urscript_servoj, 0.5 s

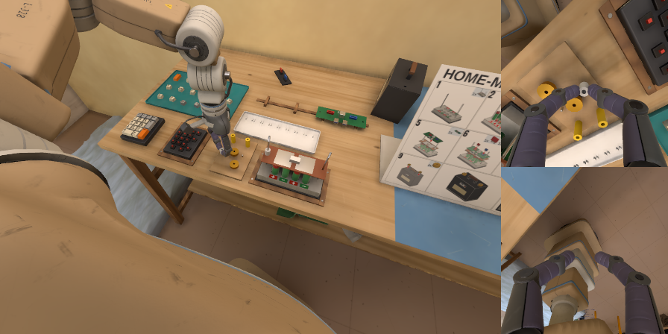R joints 146 39 -122 130 -67 33 -63, 302 -267 222, 0 0 -100, -50 -86 0, 25, tips 0 -21 146, 0 21 147. L joints 108 48 -122 112 -67 3 41, 357 336 38, 0 0 -100, 34 94 0, 8, tips 0 12 145, 0 -13 146. Torso joints 464. Base. Head 35 56. Camera 83 41 521, 46 32 -83, 57 -82 0
servoj([2.5498, 0.6741, -2.1378, 2.2750, -1.1700, 0.5840, -1.1025]) # right
rq_move(204) # right
set_thumb([0.000, -0.021, 0.146]) # right
set_index([0.000, 0.021, 0.147]) # right
servoj([1.8775, 0.8318, -2.1321, 1.9485, -1.1762, 0.0441, 0.7228]) # left
rq_move(239) # left
set_thumb([0.000, 0.012, 0.145]) # left
set_index([0.000, -0.013, 0.146]) # left
set_torso([0.464])
set_base([0.000, 0.000, 0.0000])
set_head([0.6083, 0.9698])

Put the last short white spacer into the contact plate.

servoj([2.5477, 0.6743, -2.1390, 2.2748, -1.1694, 0.5817, -1.1032]) # right
rq_move(205) # right
servoj([2.1534, 0.6956, -2.0849, 1.9833, -1.2717, 0.3205, 0.8212]) # left
rq_move(255) # left
set_thumb([0.000, 0.001, 0.140]) # left
set_index([0.000, 0.005, 0.138]) # left
